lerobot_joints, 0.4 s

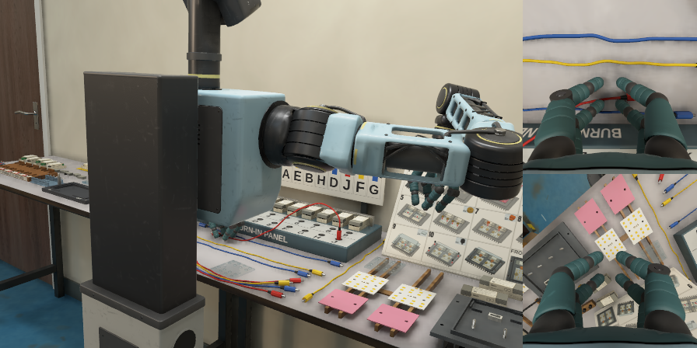R joints 68 79 -55 110 102 -109 -21, 382 -351 235, -17 12 -98, 58 82 0, 16, tips 19 -16 131, 19 16 131, -19 16 131, -19 -16 131. L joints 74 58 -98 110 76 -75 -36, 410 232 20, -5 0 -100, 0 100 0, 16, tips 19 16 131, 19 -16 131, -19 -16 131, -19 16 131. Torso joints 701. Base. Camera -637 -619 504, 80 56 -22, 58 -82 3
{"right_j1.pos": 68.3, "right_j2.pos": 78.6, "right_j3.pos": -55.0, "right_j4.pos": 110.0, "right_j5.pos": 102.1, "right_j6.pos": -108.9, "right_j7.pos": -21.3, "right_grip.pos": 14, "right_thumb_x.pos": 18.6, "right_thumb_y.pos": -16.1, "right_thumb_z.pos": 131.3, "right_index_x.pos": 18.6, "right_index_y.pos": 15.9, "right_index_z.pos": 130.9, "right_middle_x.pos": -18.6, "right_middle_y.pos": 15.9, "right_middle_z.pos": 130.9, "right_ring_x.pos": -18.6, "right_ring_y.pos": -15.9, "right_ring_z.pos": 130.9, "left_j1.pos": 73.7, "left_j2.pos": 57.8, "left_j3.pos": -97.9, "left_j4.pos": 109.9, "left_j5.pos": 76.3, "left_j6.pos": -74.6, "left_j7.pos": -35.7, "left_grip.pos": 14, "left_thumb_x.pos": 18.6, "left_thumb_y.pos": 16.1, "left_thumb_z.pos": 131.3, "left_index_x.pos": 18.6, "left_index_y.pos": -16.0, "left_index_z.pos": 131.3, "left_middle_x.pos": -18.6, "left_middle_y.pos": -15.9, "left_middle_z.pos": 131.0, "left_ring_x.pos": -18.6, "left_ring_y.pos": 16.1, "left_ring_z.pos": 131.1, "t1.pos": 701.3, "forward.pos": 0.0, "left.pos": 0.0, "turn_left.pos": 0.0}

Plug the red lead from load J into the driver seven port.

{"right_j1.pos": 68.3, "right_j2.pos": 78.6, "right_j3.pos": -55.0, "right_j4.pos": 110.0, "right_j5.pos": 102.1, "right_j6.pos": -108.9, "right_j7.pos": -21.3, "right_grip.pos": 14, "right_thumb_x.pos": 18.6, "right_thumb_y.pos": -15.9, "right_thumb_z.pos": 131.7, "right_index_x.pos": 18.6, "right_index_y.pos": 16.5, "right_index_z.pos": 131.5, "right_middle_x.pos": -18.6, "right_middle_y.pos": 16.5, "right_middle_z.pos": 131.5, "right_ring_x.pos": -18.6, "right_ring_y.pos": -16.5, "right_ring_z.pos": 131.5, "left_j1.pos": 80.1, "left_j2.pos": 64.7, "left_j3.pos": -92.4, "left_j4.pos": 121.8, "left_j5.pos": 82.9, "left_j6.pos": -84.2, "left_j7.pos": -32.7, "left_grip.pos": 14, "left_thumb_x.pos": 18.5, "left_thumb_y.pos": 16.2, "left_thumb_z.pos": 131.7, "left_index_x.pos": 18.6, "left_index_y.pos": -15.7, "left_index_z.pos": 131.4, "left_middle_x.pos": -18.6, "left_middle_y.pos": -16.7, "left_middle_z.pos": 131.2, "left_ring_x.pos": -18.6, "left_ring_y.pos": 16.6, "left_ring_z.pos": 130.8, "t1.pos": 701.3, "forward.pos": -0.1, "left.pos": 0.0, "turn_left.pos": 0.0}
